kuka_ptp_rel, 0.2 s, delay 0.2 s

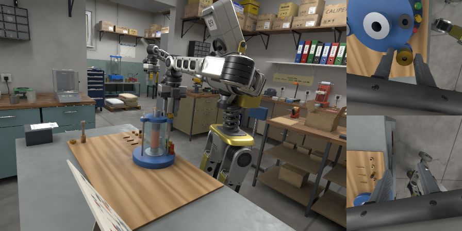R joints 106 70 -86 104 -79 107 -94, 400 -349 1151, 0 0 -100, -76 -65 0, 47. L joints 105 48 -95 118 -79 90 165, 378 169 1087, 0 0 -100, -99 -10 0, 37. Torso joints 484. Base. Camera 573 960 1301, -25 -93 -26, -97 23 9

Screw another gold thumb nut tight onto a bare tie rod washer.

L: PTP_REL {A1 -1.31, A2 0.06, A3 1.54, A4 0.02, A5 -0.44, A6 0.90, A7 -19.48}
L: GRIP(18.9)
